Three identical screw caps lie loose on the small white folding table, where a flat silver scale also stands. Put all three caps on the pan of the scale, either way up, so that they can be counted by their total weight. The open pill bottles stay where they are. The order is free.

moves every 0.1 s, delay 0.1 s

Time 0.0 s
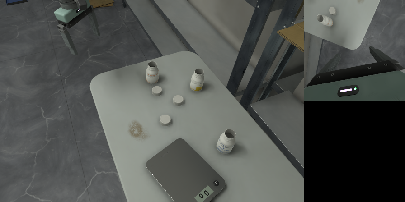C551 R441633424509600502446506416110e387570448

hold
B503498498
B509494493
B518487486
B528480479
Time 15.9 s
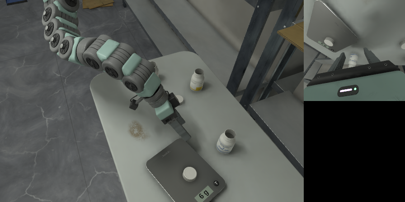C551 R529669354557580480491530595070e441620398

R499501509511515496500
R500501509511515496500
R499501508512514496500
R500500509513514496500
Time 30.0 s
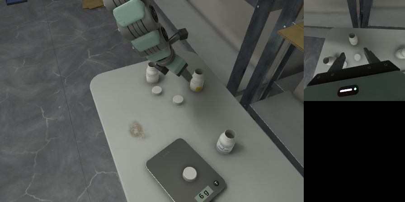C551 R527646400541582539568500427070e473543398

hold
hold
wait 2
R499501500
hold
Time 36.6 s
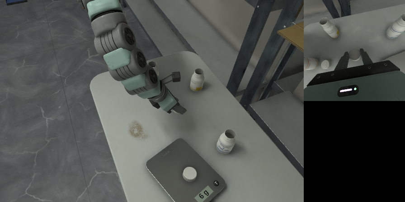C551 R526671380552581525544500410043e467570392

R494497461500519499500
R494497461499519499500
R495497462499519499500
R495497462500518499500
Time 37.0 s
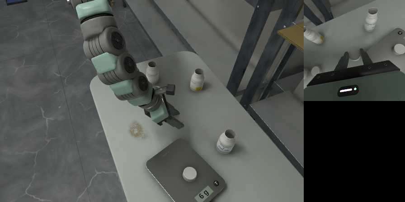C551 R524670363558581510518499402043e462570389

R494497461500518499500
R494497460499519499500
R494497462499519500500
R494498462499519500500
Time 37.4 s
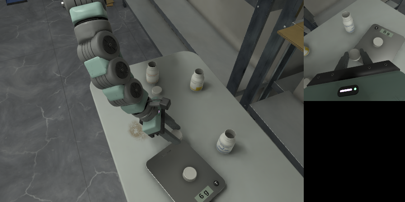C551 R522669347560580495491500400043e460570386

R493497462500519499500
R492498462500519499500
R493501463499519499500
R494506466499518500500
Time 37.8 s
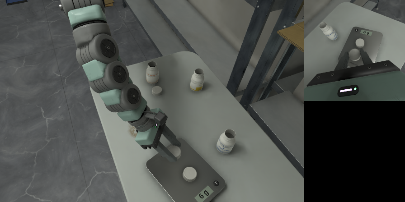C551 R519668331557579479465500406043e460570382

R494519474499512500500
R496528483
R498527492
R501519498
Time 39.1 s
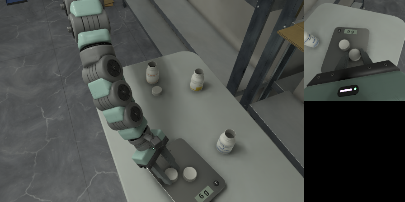C551 R517680319553579469450500414043e461586381

hold
R500500500500500500512
hold
hold
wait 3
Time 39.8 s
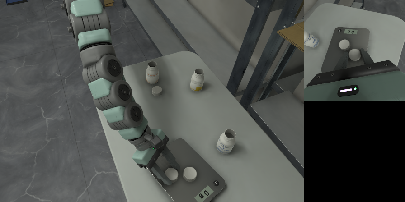C551 R517680319553579469450500414051e461586381

R500498500
R498489500
R496478502500499500515
R495471509500496500500e495466501
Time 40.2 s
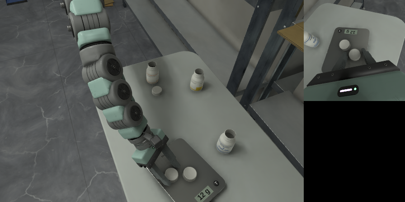C551 R517678319553579469450499414055e461584381

R495473519501492501500e492465501
R497483527501487501500e491477503
R498492527500483501500
R497500530501481501500
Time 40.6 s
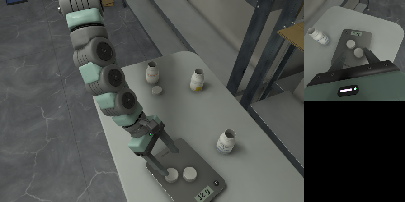C551 R515667326556578474459499409070e458571383

R496502532501480501500
R497502532500480501500e493498499
R498503532500480501500e493494493
R498502532501480501500e496497494
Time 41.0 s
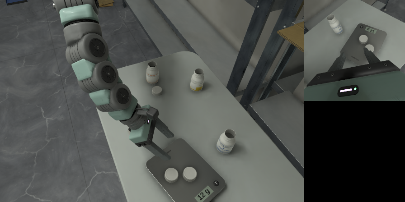C551 R514667339560579490485498401070e455570384

R497502533501480501500
R497502534501480501500
R497502533500480500500e499498498
R497502532500480500500e500497497
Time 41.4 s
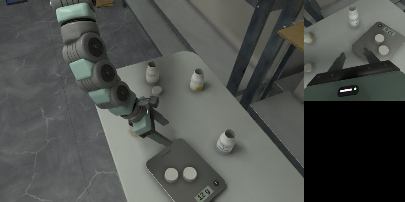C551 R514668353559580506513498401070e454569383

R496502532501480501500e503498495
R497502533501480501500e506500497
R496502532500481501500
R495502531500481501500
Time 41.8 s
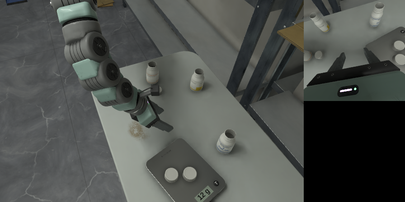C551 R513669366555580523540498408070e455568382

R496502531501480501500
R496502532501480501500
R497502532500481500500
R497501533500481500500e514503512
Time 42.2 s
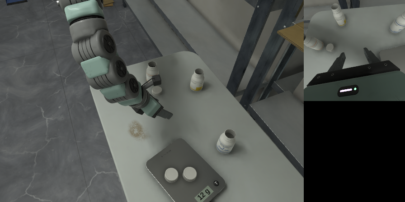C551 R511670379546581536564499423070e459568384

R495501532500480501500e516503513
R496502532500480501500e517502512
R496502530500481501500
R495502531501481501500
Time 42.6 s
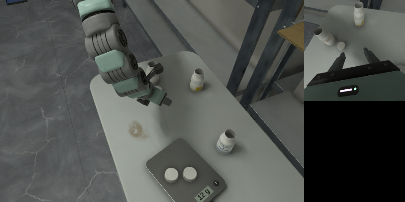C551 R509670393534582547583498444070e465568389

R496502531501481501500
R495502530500481501500
R496501528500482501500
R497501523500485501500
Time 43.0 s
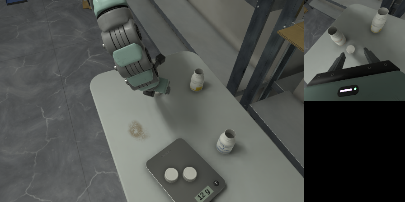C551 R507671405519582554595500468070e472568394

R497501517500489500500e511504513
R498501509500494500500
hold
R500500499
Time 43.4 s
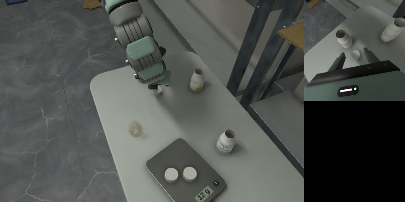C551 R506672413509582557599500484070e477568399

hold
hold
R500508502
R500517505
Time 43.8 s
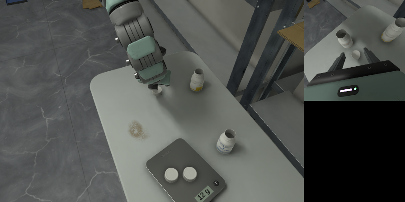C551 R506672413509582556599500484070e477569399

R500522506
R500522504
R501520502
R500518502
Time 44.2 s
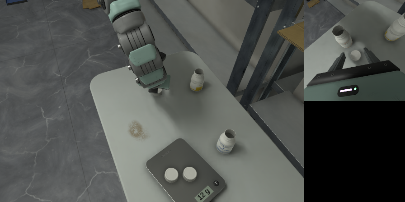C551 R506680415508582557599500485070e478576400

R500511501
R501503501
hold
R500499501500500500466
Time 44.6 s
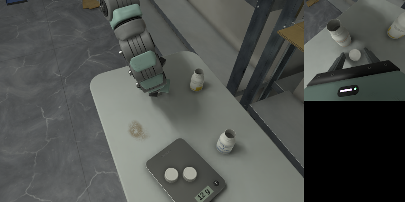C551 R506685415509582556599500485070e479581401

hold
R500500500
hold
hold
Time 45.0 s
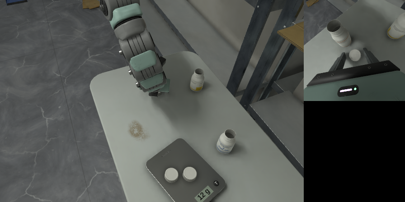C551 R506684415509582556599500485061e479580401

hold
hold
hold
R500499500
R500493500500500500504
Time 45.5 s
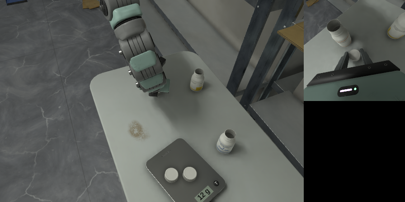C551 R506684415509582556599500485043e479580401

R500486499
R502478495
R502474491
R501478489
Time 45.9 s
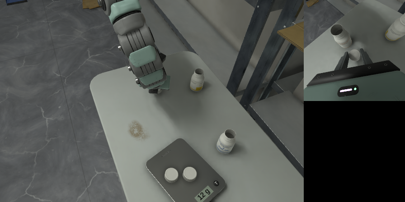C551 R506679415509582556599500484043e478575400

R502484490
R501492493
hold
hold
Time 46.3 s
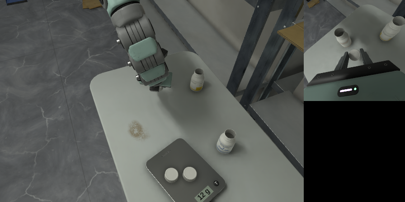C551 R507672411509582556599500485043e478570399

hold
hold
R502500495500504500500
R504499490500508500500
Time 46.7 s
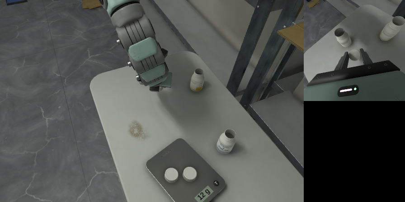C551 R507672411509582556599500484043e478570399

R505499483500514499500
R507499478500517499500
R507499475500519499500
R508498475500520499500
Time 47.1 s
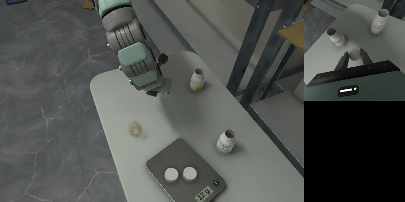C551 R509672403520582554593500464043e474570395

R508498475500520499500
R508498475500520499500
R507499474500520499500
R507498474500520499500
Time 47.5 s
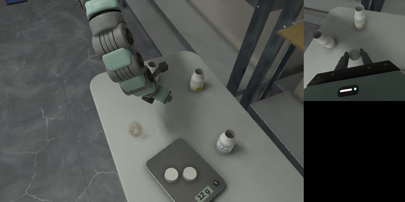C551 R513671393536581546579499439043e467570391

R507498473500519500500
R508498473500519499500
R507498474500520499500
R507498474500520499500
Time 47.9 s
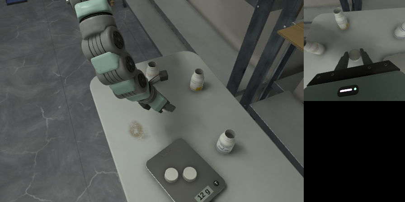C551 R516670382548581535559499420043e463569388

R507498473499520500500
R507498473499520500500
R507498473500520499500
R506499473500520499500
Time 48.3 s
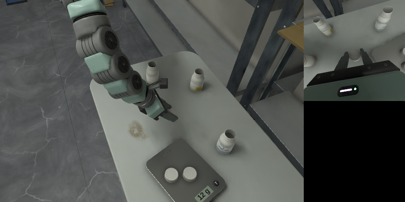C551 R519669371556580519534499406043e459567387

R505499473500519500500
R505498474500519500500
R505498473500520499500
R505498473499520499500
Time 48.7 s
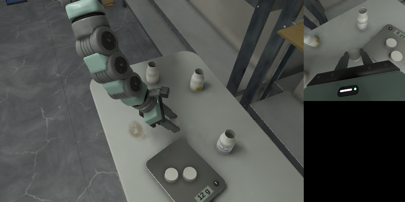C551 R521669359560580504506500400043e458567386

R505498473499520500500
R506497473499520500500e509500508
R506497473500520499500e511504511
R505498472499520499500e511503509
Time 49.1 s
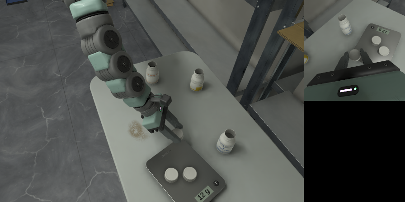C551 R524668348559579487478500402043e460566388

R504501473499520500500e514504508
R504506477499519500500e517511512
R503517480499513500500e516525512
R502527485499507500500e513538510
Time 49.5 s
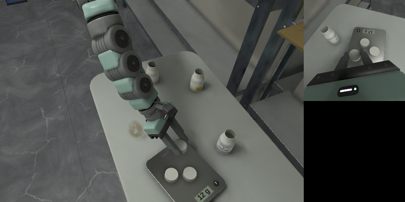C551 R525670338554579471453500412043e466569391

R503526491
R504519498
R502510500
hold
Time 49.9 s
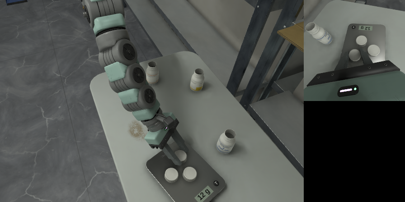C551 R526679334553579469449500414043e469582393

hold
hold
hold
R500500500500499500512
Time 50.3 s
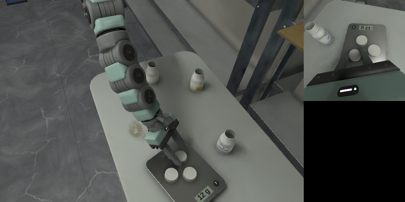C551 R526680334553579469449500414043e469583394

hold
hold
hold
hold
